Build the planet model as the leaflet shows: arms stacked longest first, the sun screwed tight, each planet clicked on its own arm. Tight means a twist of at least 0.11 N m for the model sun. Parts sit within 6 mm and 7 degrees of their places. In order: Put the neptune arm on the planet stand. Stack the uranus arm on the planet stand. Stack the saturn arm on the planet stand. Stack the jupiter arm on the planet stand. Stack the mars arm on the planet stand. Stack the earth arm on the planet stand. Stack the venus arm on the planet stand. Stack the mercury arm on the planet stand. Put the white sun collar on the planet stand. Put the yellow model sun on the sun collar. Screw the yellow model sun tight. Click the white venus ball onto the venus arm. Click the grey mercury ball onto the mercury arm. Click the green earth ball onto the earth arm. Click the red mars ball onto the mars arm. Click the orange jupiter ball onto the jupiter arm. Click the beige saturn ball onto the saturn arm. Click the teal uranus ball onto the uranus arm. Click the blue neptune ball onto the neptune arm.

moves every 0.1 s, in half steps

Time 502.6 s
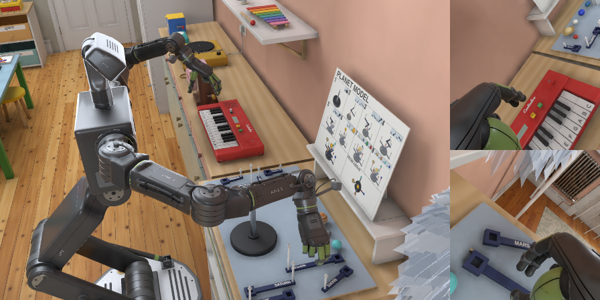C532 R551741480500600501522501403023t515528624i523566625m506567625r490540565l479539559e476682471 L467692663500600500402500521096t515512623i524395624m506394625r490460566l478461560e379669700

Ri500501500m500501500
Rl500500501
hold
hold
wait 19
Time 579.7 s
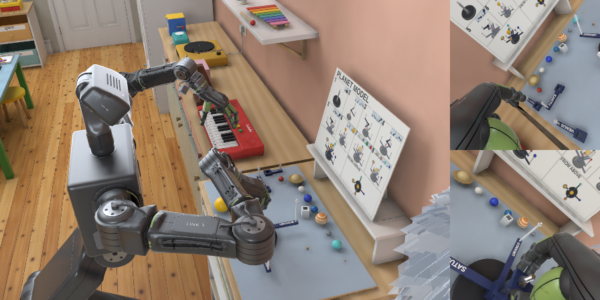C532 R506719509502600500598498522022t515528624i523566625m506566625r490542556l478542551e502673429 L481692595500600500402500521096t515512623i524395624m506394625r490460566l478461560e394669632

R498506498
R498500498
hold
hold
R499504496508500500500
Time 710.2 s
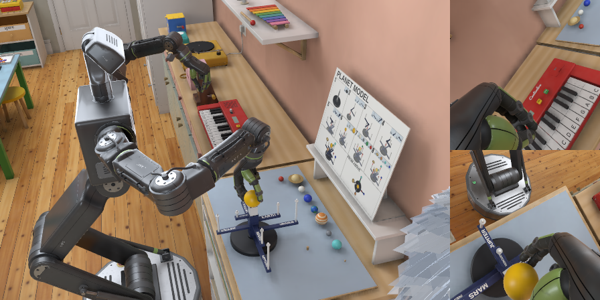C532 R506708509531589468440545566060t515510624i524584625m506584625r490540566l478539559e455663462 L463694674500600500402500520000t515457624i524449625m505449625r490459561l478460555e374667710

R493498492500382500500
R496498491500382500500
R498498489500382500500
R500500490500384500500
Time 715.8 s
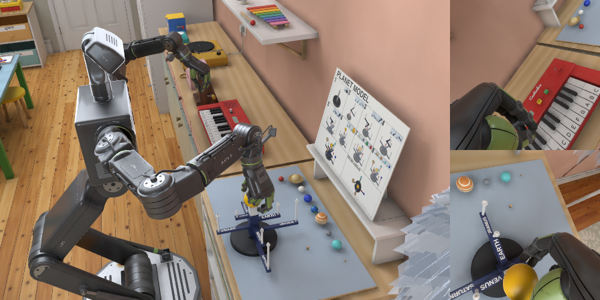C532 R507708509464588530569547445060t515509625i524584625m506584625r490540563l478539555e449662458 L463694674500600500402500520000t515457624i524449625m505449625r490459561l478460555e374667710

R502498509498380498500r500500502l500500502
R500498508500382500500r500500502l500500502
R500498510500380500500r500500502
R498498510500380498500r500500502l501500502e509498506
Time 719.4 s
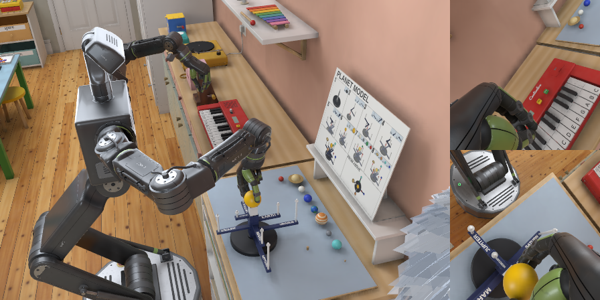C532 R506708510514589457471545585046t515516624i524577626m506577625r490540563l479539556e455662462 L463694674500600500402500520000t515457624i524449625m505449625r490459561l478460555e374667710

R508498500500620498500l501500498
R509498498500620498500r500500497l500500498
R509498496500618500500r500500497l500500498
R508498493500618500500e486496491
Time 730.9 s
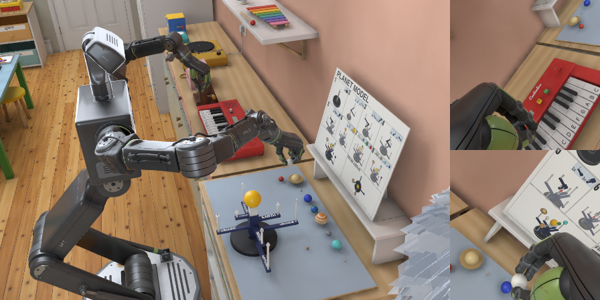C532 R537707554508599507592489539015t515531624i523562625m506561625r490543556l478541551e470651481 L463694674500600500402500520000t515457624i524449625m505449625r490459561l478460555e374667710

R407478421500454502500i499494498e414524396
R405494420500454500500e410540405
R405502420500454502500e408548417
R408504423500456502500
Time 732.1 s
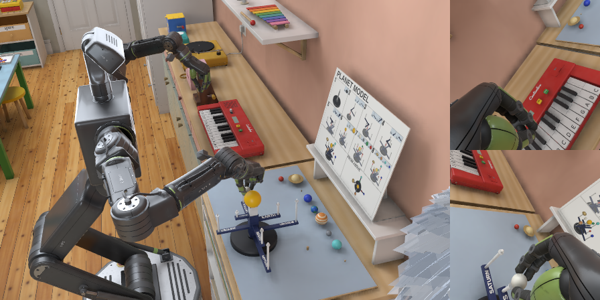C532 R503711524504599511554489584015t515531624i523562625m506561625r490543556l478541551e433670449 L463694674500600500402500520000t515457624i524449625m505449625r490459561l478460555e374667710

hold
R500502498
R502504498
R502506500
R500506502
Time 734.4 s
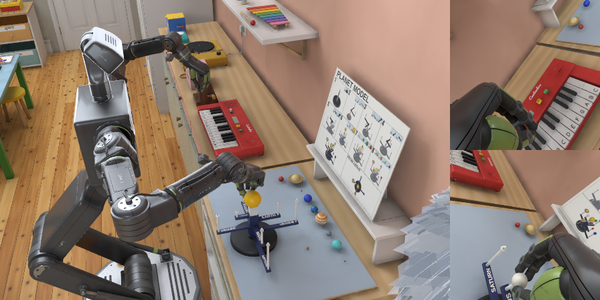C532 R503715524504599511554488583014t516532624i524561625m506560625r490543556l478542551e433671450 L463694674500600500402500520000t515457624i524449625m505449625r490459561l478460555e374667710

hold
R500514500
R498504500
R498498500
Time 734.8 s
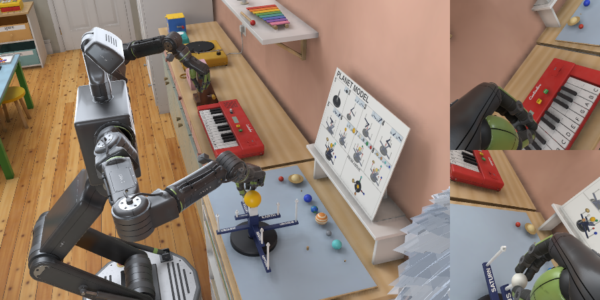C532 R503714524503599511554489583013t516532624i524561625m506560625r490543556l478542551e433671450 L463694674500600500402500520000t515457624i524449625m505449625r490459561l478460555e374667710

R500494500
R498492500
Rt501520493i499491497m500490496l500500499
Rt502522492i498489496m500489495
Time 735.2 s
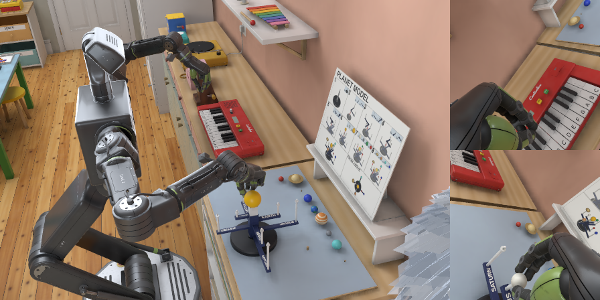C532 R503714524503599511554489583014t516532624i524562625m506560625r490543556l478542551e433671450 L463694674500600500402500520000t515457624i524449625m505449625r490459561l478460555e374667710

Rt502524491i498488496m500487494
Rt502520493i498490497m499490495
Rt500507498i500497499m500496498
Rt500499500i500501500m500501500
Rt500497500i500503500m500503500
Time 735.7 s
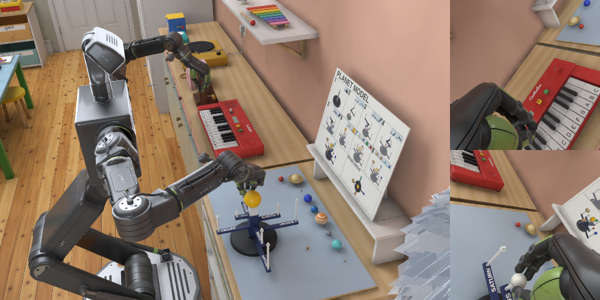C532 R503714524503599511554489583016t516531624i524563625m506561626r490543556l478542550e433671450 L463694674500600500402500520000t515457624i524449625m505449625r490459561l478460555e374667710

Rt500495500i500505500m500505500
Rt500489500i500511500m500512500r500498504l500499503
R500500500t500491500i500508500m500510500r500499504l501497504
Rt500495500m500506500r500498507l501498506
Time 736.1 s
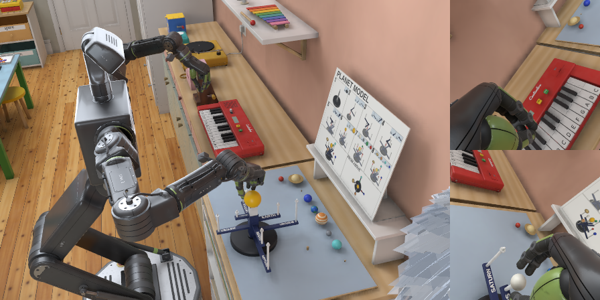C532 R503713524503599511554489583034t515522624i524572625m506572626r490542559l478540553e433670450 L463694674500600500402500520000t515457624i524449625m505449625r490459561l478460555e374667710

Rr500500504l501499503
Rr500500504l500500502
R500494500r500500502l500500502
R500466500r500500502
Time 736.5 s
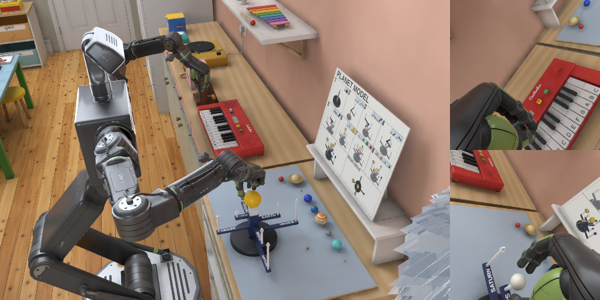C532 R503713524503599511554489583036t515521624i524573625m506573626r490541564l478539557e433670450 L463694674500600500402500520000t515457624i524449625m505449625r490459561l478460555e374667710

R498440500r500500502
R498452500l501500502
Rr500499501
Rr500499501
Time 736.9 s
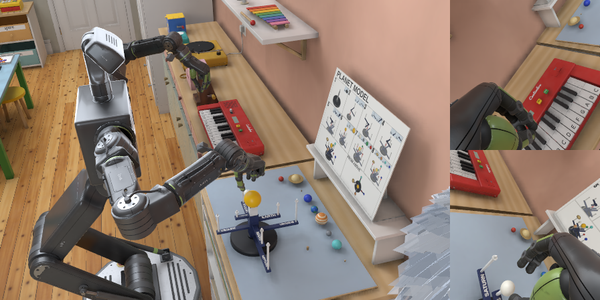C532 R503705524503599511554489583036t515521624i524573625m506573626r490541566l479539559e434669450 L463694674500600500402500520000t515457624i524449625m505449625r490459561l478460555e374667710

hold
R500498500
hold
R513480497498508500500t500503500i500498500m500498500
R537446490498520502500t500512498i499494499m500494498r500500498l500500499
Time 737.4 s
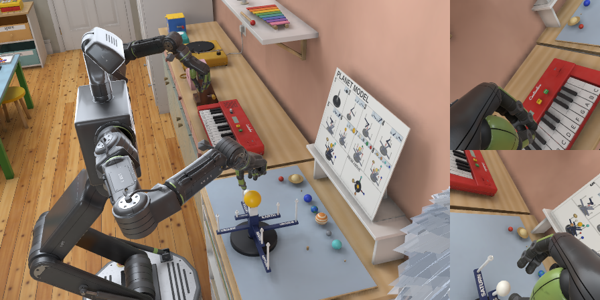C532 R505702524503599510557490581034t516523624i524572625m506572625r490540566l479539559e434669450 L463694674500600500402500520000t515457624i524449625m505449625r490459561l478460555e374667710

R567440482496530501500t500505499i499497499m500497499r500500499l500501500e537462518
R598468474495536503500t501513497i499493499m500493498r500500498l500501498
R617490468495540503500t500500501i500499500m500499500r500500501l500500501
R624502465495540503500t501508498i500495499m500496499r500500498l500500499
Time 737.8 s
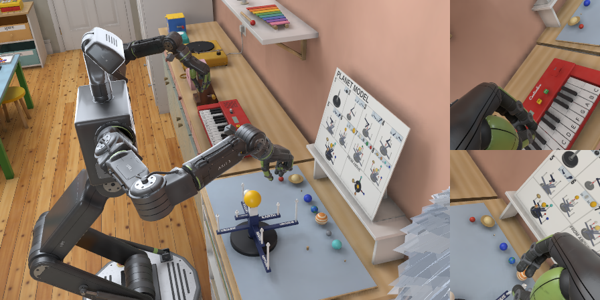C532 R527696518503600506577494563019t516532623i523566624m506566624r490540565l479539559e445661456 L463694674500600500402500520000t515457624i524449625m505449625r490459561l478460555e374667710

R625502463496540501500t499491502i501504501m500504501r500500502l500500501
R623500463496542501500r500500501l500500501e570466556
R620502465495542503500e570472564
R620506467495540503500m500501501e574482575
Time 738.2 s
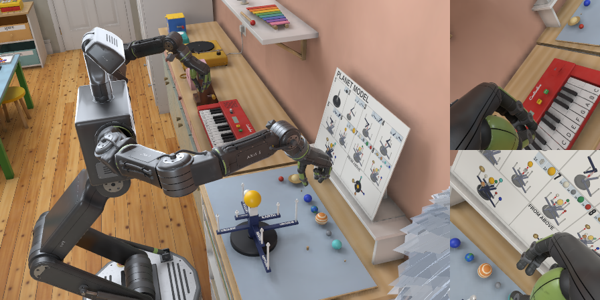C532 R553696510501600503593498537030t515525624i524569625m506570625r490540566l478539560e460654468 L463694674500600500402500520000t515457624i524449625m505449625r490459561l478460555e374667710

R596538474498534502500e564500565
R557582484498526502500e539518539
R521614490498516500500
R503626495
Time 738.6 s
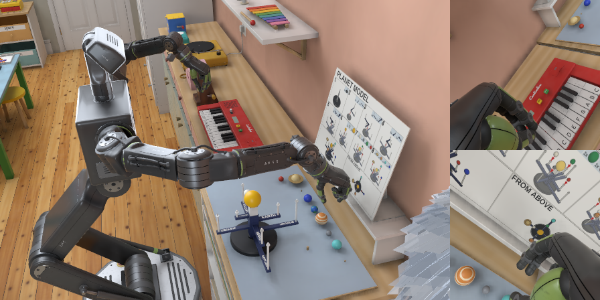C532 R565711508499600501598500522030t515524624i524570625m506570625r490540566l478539560e469657477 L463694674500600500402500520000t515457624i524449625m505449625r490459561l478460555e374667710

R497620497
R496608499
R498590502e514530511
R498572502e514522513
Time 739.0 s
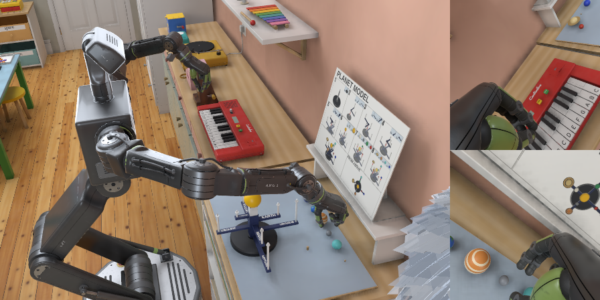C532 R564737507500600501598500522030t515524624i524570625m506569625r490540566l478539560e471666478 L463694674500600500402500520000t515457624i524449625m505449625r490459561l478460555e374667710

R498546500e509520508
R498520498e503514503
hold
hold
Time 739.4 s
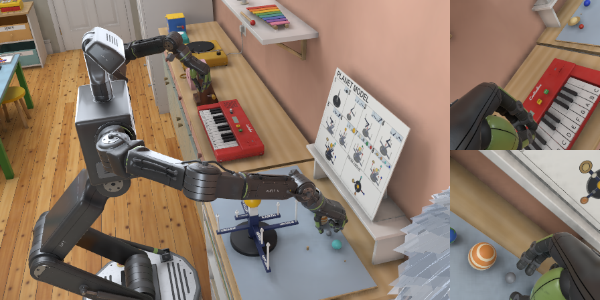C532 R564741507500600501598500522030t515524624i524570625m506569625r490540566l478539560e472669479 L463694674500600500402500520000t515457624i524449625m505449625r490459561l478460555e374667710

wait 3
R496498499
hold
hold
R498496500
hold
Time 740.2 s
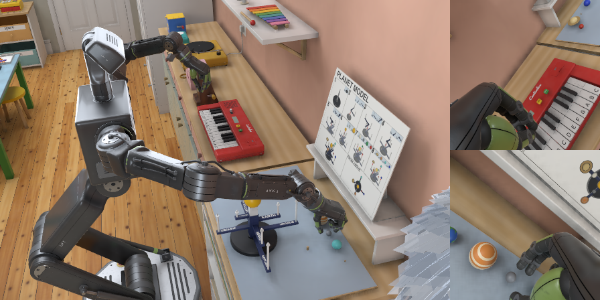C532 R564741507500600501598500522030t515524624i524570625m506569625r490540566l478539560e472669479 L463694674500600500402500520000t515457624i524449625m505449625r490459561l478460555e374667710

hold
R499504504
R500510510
R504516511
R507520508
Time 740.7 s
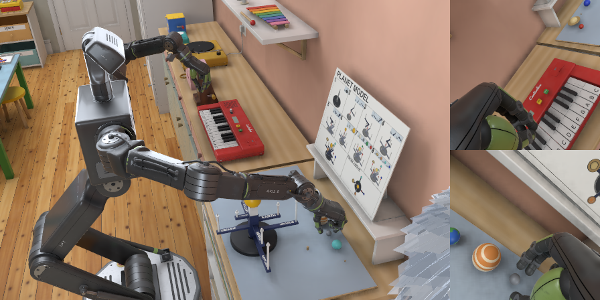C532 R565743509500600501598500521030t515524624i524570625m506569625r490540566l478539560e473670480 L463694674500600500402500520000t515457624i524449625m505449625r490459561l478460555e374667710

R505516505
R500510500500502500500
hold
hold
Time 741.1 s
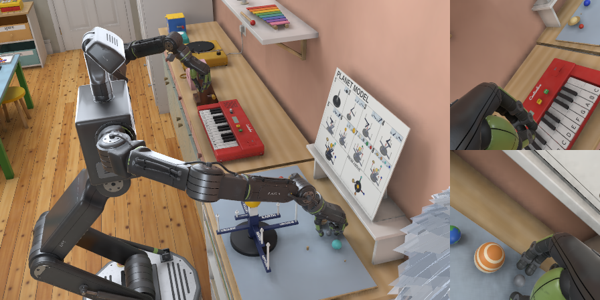C532 R565746509500600501598500521030t515524624i524570625m506569625r490540566l478539560e474672482 L463694674500600500402500520000t515457624i524449625m505449625r490459561l478460555e374667710

hold
R500498500500498500500t500505500i500495500m500495500
hold
Rt500505500i500495500m500495500
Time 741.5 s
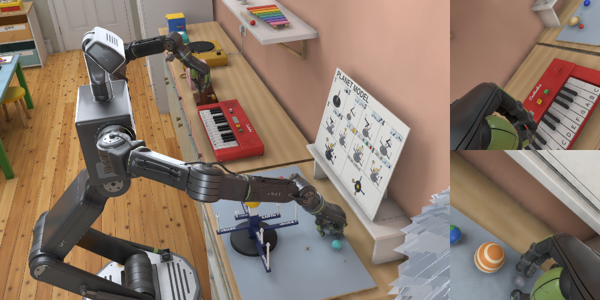C532 R566746509500600501598500522022t515528624i524565625m506565625r490540566l478539560e474672482 L463694674500600500402500520000t515457624i524449625m505449625r490459561l478460555e374667710

Rt500504500i500495500m500495500
Rt500504500i500495500m500495500
Ri500495500m500495500
Rt500504500i500494500m500495500
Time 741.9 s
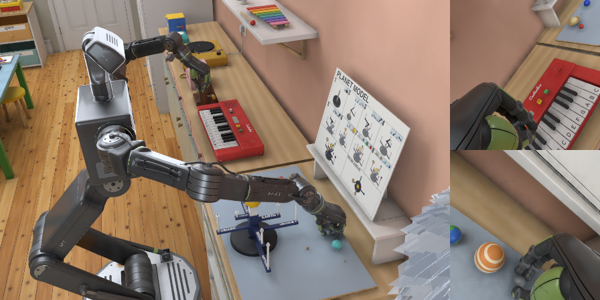C532 R566746509500600501598500522013t515532624i524560626m506560626r490540566l478539560e474672482 L463694674500600500402500520000t515457624i524449625m505449625r490459561l478460555e374667710

Rt500504500i500494500m500495500
Rt499500500i500499500m500499500
R496498499t500505498i499497498m500497498l501500499
R496496499t501511497i498495498m500495497r500500497l501500497
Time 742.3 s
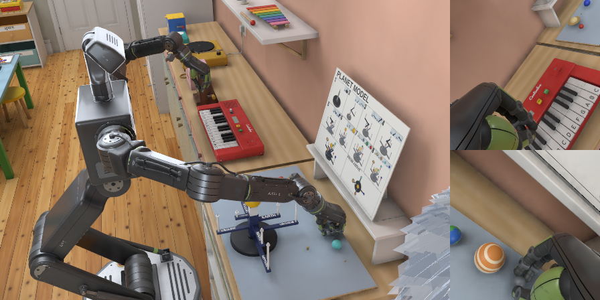C532 R565746509500600501598500522010t515533624i524558626m506559626r490540566l479539559e474672482 L463694674500600500402500520000t515457624i524449625m505449625r490459561l478460555e374667710

R498492500t502514495i498493497m500493496
R496482499500502500500r500500497
R494476499t501513496i499491497m499492497r500500497l500500498
R492474498r500500497l501500498
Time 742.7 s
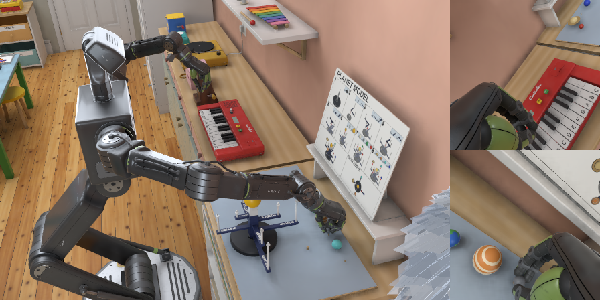C532 R565744509500600501598500521008t515535624i524558625m506558625r490540562l479539557e474670481 L463694674500600500402500520000t515457624i524449625m505449625r490459561l478460555e374667710

R490474498l501501498
R492482498i498493498r500500497l500501498
hold
R498498500t502513496i498492497m500495498r500501497l500500498
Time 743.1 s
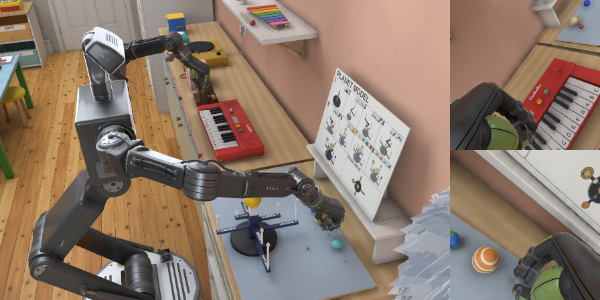C532 R564740509500600501598500521007t515535624i524558626m506556625r491540559l479540554e472668479 L463694674500600500402500520000t515457624i524449625m505449625r490459561l478460555e374667710

hold
R498492500l500501498
R498462500
R498426500r499501499
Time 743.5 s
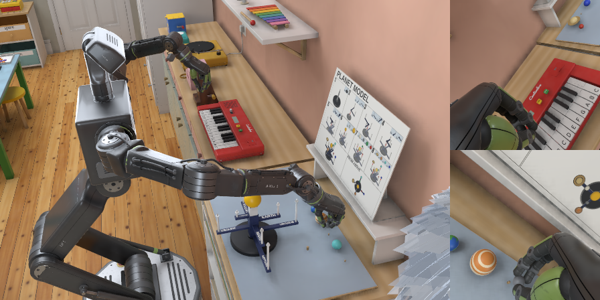C532 R564735509500600501598500521007t515535624i525557625m506556625r491541557l478541552e472667479 L463694674500600500402500520000t515457624i524449625m505449625r490459561l478460555e374667710

R498394500e489454494
R498374500e488446497
R498366502500506500500r500501499e489446502
R491368502500514500500e487448501
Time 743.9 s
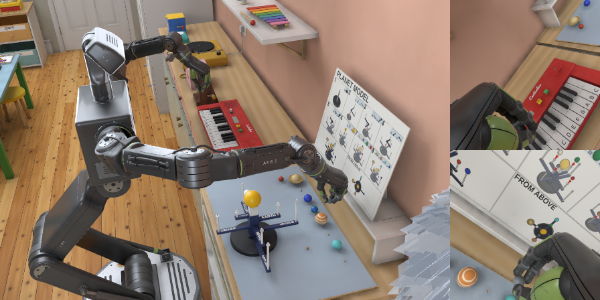C532 R564709509500600501598499518007t515535624i525557625m506556625r490542556l478541551e469657477 L463694674500600500402500520000t515457624i524449625m505449625r490459561l478460555e374667710

R463382500500532500500e472440488
R429402497500548502500e453444471
R395440496500556502500e445474453
R372474495500558502500
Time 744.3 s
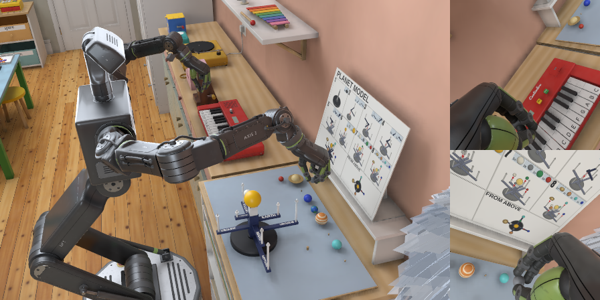C532 R547692509500600501599500483007t515535624i525557625m506556625r490542556l478541551e460647471 L463694674500600500402500520000t515457624i524449625m505449625r490459561l478460555e374667710

R366494494500558500500
R366500496500556502500
R364502497500558502500e461502473
R364502497500558502500e467498481
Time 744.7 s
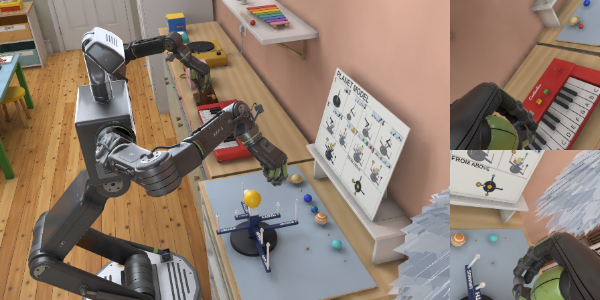C532 R518691508501600501583500444007t515535624i525557625m506556625r490542556l478541551e449648462 L463694674500600500402500520000t515457624i524449625m505449625r490459561l478460555e374667710

R368514496499556504500e477502485
R376530498499556504500e490504492
R411558497499550504500e504508499
R445580498501542504500e517508508
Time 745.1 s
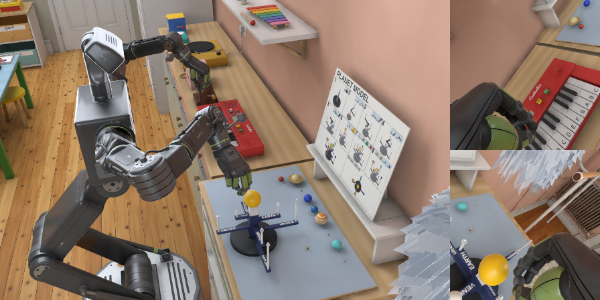C532 R496700507501600501555500417007t515535624i525557625m506556625r490542556l478541551e446649459 L463694674500600500402500520000t515457624i524449625m505449625r490459561l478460555e374667710

R473584500501530504500e523512509
R492568500499516504500e521512507
R498538500
R498512500
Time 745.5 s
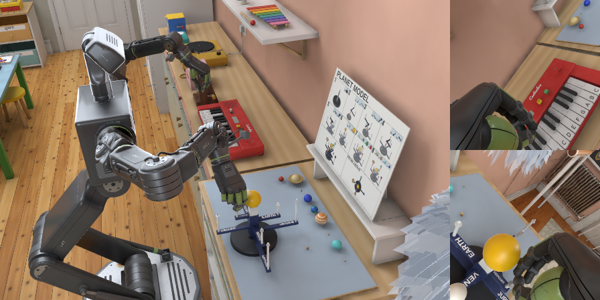C532 R494712507499600500546501411007t515535624i525557625m506556625r490542556l478541551e450651461 L463694674500600500402500520000t515457624i524449625m505449625r490459561l478460555e374667710

hold
hold
R500500500
R502504498502500498500
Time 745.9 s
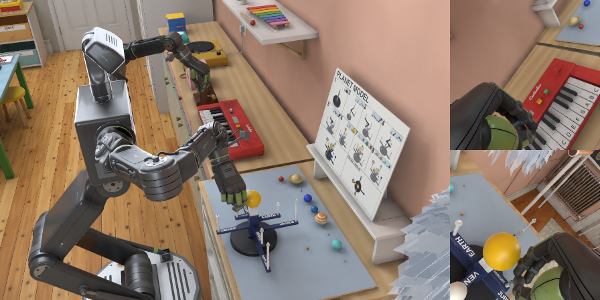C532 R493712507499600501546501411007t515535624i525557625m506556625r490542556l478541551e450652461 L463694674500600500402500520000t515457624i524449625m505449625r490459561l478460555e374667710

R500506498
R498508498500500500500t503513496i497491497r500501500
R498508500
R500508500
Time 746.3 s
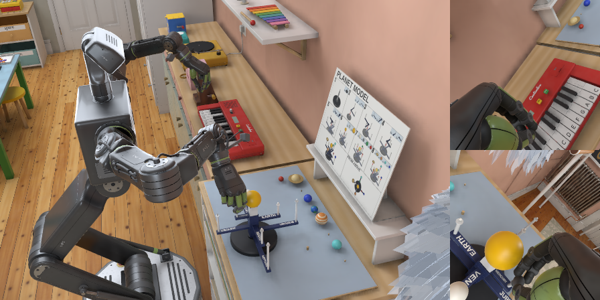C532 R493714507499600501546501411007t516535624i524558626m506556625r490543556l478541551e450653461 L463694674500600500402500520000t515457624i524449625m505449625r490459561l478460555e374667710

hold
hold
hold
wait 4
R500502498t502520492i497487494m500492496
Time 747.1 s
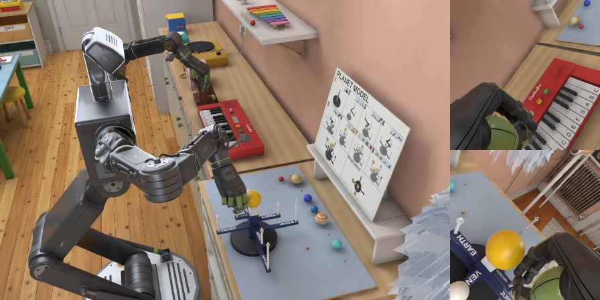C532 R494714507499600501546501411007t516535624i524558626m506556625r490543556l478541551e451653461 L463694674500600500402500520000t515457624i524449625m505449625r490459561l478460555e374667710

R500506498t503526489i497484493m500490495
R500512500
R500516500t503526489
R500522500
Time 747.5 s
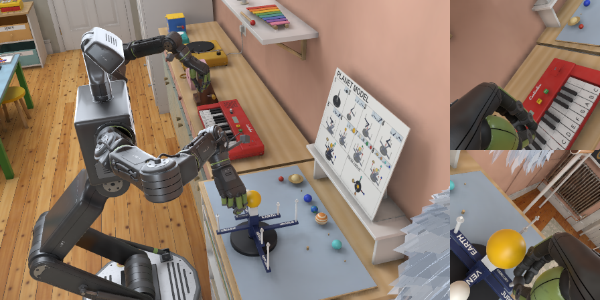C532 R493715507500600501546501411006t515535624i524557625m506556625r490543556l478541551e451653461 L463694674500600500402500520000t515457624i524449625m505449625r490459561l478460555e374667710

R500524498
R500524498i497487495m499488494
R500522498
R500514498
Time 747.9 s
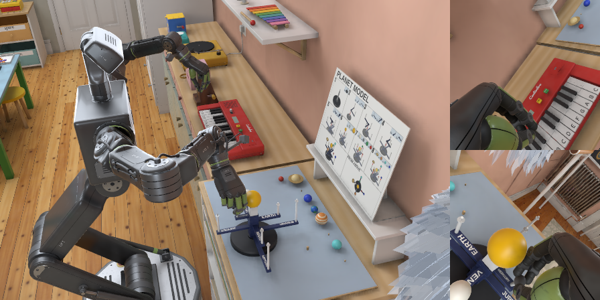C532 R494716507501600501546500411006t514536624i525557625m505556624r490543556l478541551e451653461 L463694674500600500402501520000t515457624i524449625m505449625r490459561l478460555e374667710

R500506498
R501500496
R500494498
R500494498
